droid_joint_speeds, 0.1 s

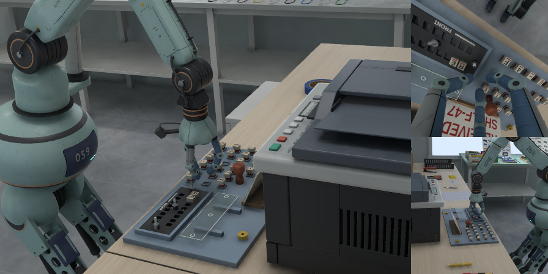R joints 4 35 109 4 31 -96, 445 -27 81, -3 3 -100, 1 100 3, 27, tips 0 -21 146, 19 11 146, -18 11 146. Torso joints 272. Base. Camera 1126 -1231 811, -44 80 -42, 89 44 -9

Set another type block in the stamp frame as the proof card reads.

[-0.45, 0.04, -0.03, -0.10, -0.02, 0.54, 0.81, 0.000, 0.000, 0.000, 0.000, 0.000, 0.000, 0.000, 0.000, 0.000, 0.000, 0.000, 0.000, 0.00]
